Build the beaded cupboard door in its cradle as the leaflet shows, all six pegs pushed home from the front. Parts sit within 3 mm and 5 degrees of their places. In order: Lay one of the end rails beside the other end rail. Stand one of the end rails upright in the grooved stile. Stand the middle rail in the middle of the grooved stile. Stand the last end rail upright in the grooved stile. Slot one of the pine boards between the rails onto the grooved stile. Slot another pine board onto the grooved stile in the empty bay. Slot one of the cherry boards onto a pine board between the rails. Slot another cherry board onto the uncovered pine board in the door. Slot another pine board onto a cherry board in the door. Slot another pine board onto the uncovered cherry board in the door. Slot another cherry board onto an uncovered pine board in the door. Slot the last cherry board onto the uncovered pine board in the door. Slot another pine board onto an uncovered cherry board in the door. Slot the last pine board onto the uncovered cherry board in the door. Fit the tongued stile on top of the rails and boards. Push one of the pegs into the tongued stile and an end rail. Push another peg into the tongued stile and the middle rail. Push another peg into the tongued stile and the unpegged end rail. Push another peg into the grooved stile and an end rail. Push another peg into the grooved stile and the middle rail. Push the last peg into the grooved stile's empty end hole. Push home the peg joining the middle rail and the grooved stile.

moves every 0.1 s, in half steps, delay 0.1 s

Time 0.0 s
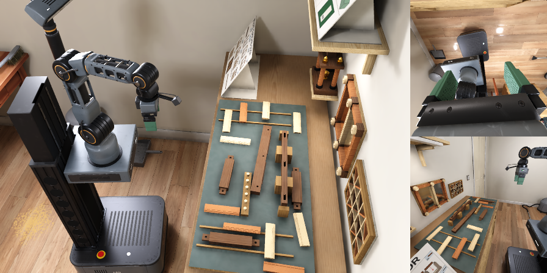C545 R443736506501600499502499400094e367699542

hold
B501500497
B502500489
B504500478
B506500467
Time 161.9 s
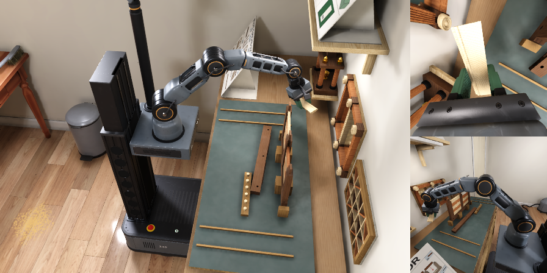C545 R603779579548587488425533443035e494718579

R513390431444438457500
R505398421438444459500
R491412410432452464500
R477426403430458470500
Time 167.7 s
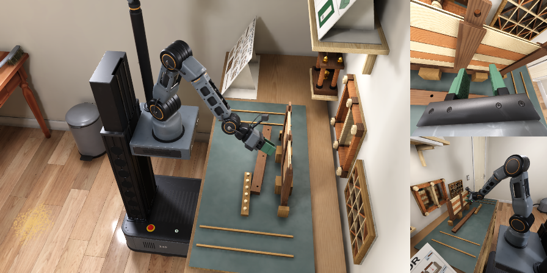C545 R557784511580551467486462408051e463703563

R498540555573558512500
R498536551562554512500
R500532544551548512500
R499532542548550514500
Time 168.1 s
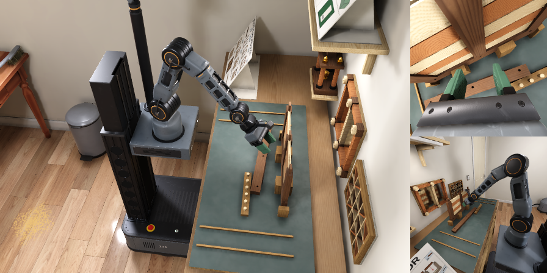C545 R557791521563572470453504412054e465703565

R499536546551560517500
R496540552555570520500
R497544554552578525500
R496546552548578529500
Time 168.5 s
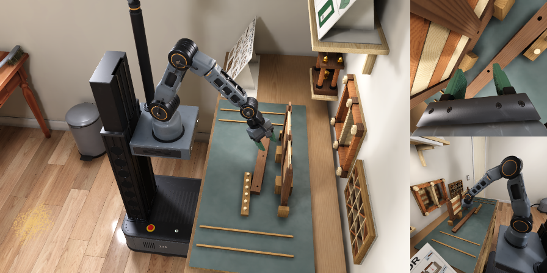C545 R556800533536591480414525456054e474706565

R495550548540574532500
R495548544533568531500
R498542531522550525500
R499530518513530519500
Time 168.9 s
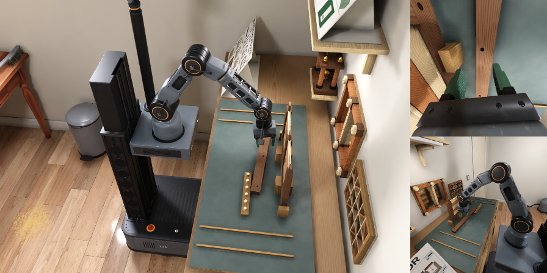C545 R556811543507600496401507513054e486713564

R499516507506512508500
hold
hold
R500498500500500500500
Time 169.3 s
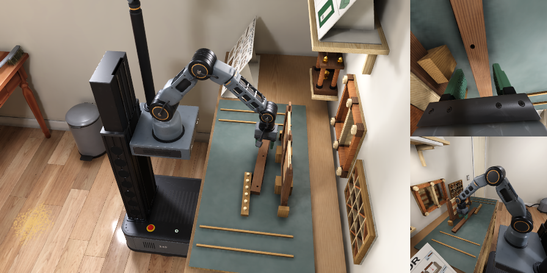C545 R555814545501600499403501522054e488715563

hold
R500502500
R500508500
R500518500
R500530500
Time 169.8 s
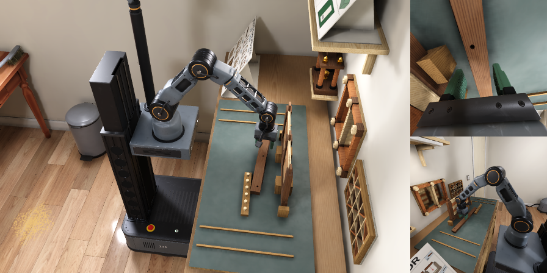C545 R555815545501600499403501522054e489715563

R500538500
R501536502
R501528502
R500520500
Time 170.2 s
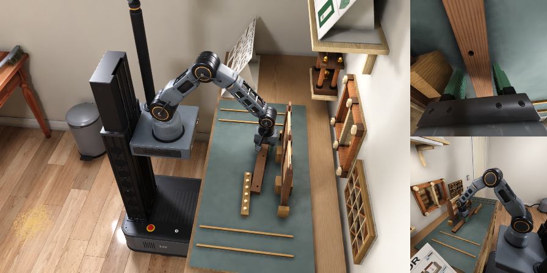C545 R555822545500600499403501522054e492718562

R499510498499500498481
R500504500
hold
R500500500
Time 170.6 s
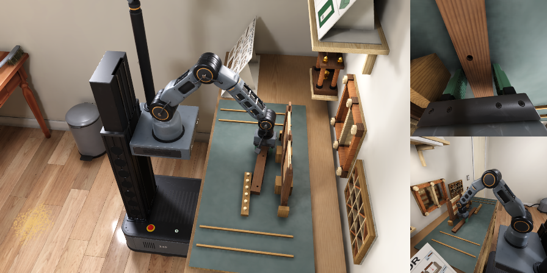C545 R555825545501600499403501522050e493719562

hold
hold
R500498500
R500492500
R500478500
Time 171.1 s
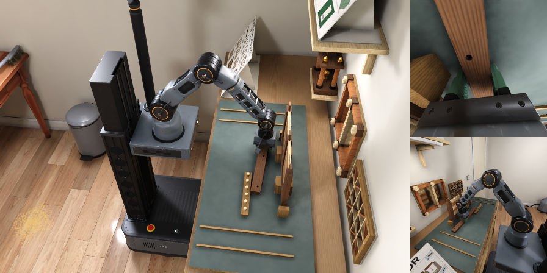C545 R555825545501600499403501522044e493718562

R497452497501500497500
R492428497499498492500
R484406494493492484500
R478394490485480476500
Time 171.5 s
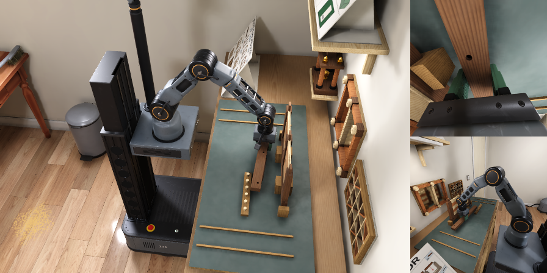C545 R554812545506600498402506521044e483711564

R474398485476460469500
R472406482466442467500
R472412477455432467500
R475414474446428467500
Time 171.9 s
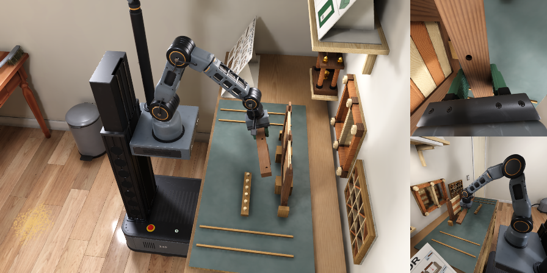C545 R549790541533593485406530482044e458701571

R477416468439430470500
R478418464433436472500
R482424458431444478500
R486426454429452483500
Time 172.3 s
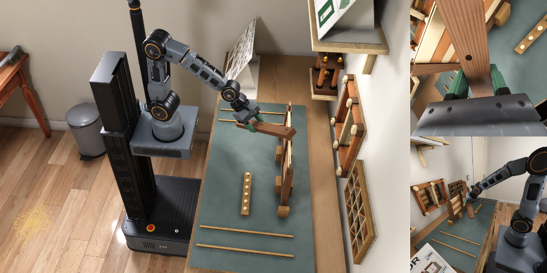C545 R543772534564570470438524425044e439699577

R496426445424456485500
R501426436416458489500
R513428429411460495500
R524434424408466499500
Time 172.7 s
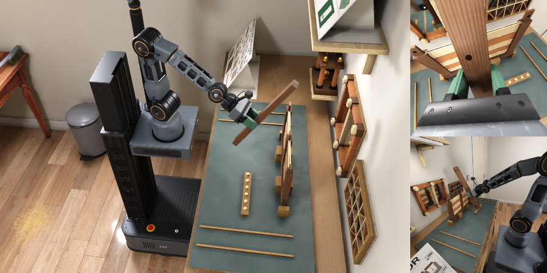C545 R543756522582541461469474408044e436699579

R540446426409468501500
R552456429407468502500
R568474440408466503500
R577494451411466502500
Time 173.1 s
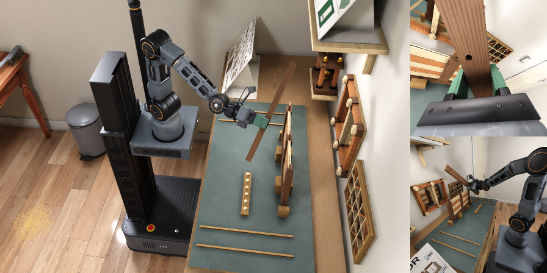C545 R553745506592514464491417445044e450699569

R580518469423468499500
R579536487436470499500
R563538499461478500500
R541530504482488499500
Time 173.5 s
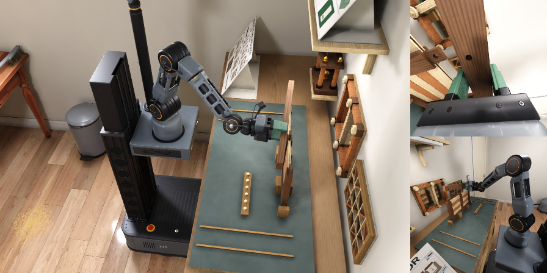C545 R568749501598501482499400493044e464704557

R519514505
R508504503500500500500
hold
hold
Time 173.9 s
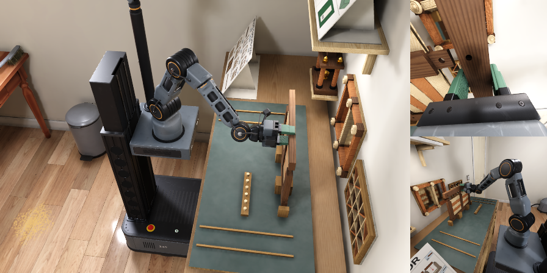C545 R574753501599499487499400501044e469707553

R500504500
R498508501
R498512501502498499500
R500516500
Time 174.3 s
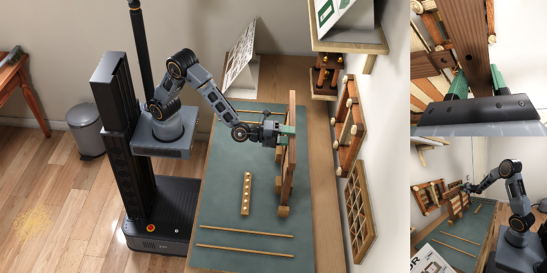C545 R573754501599499487499400501044e470707553

R499516498
R500516500
R500512500
R500506500
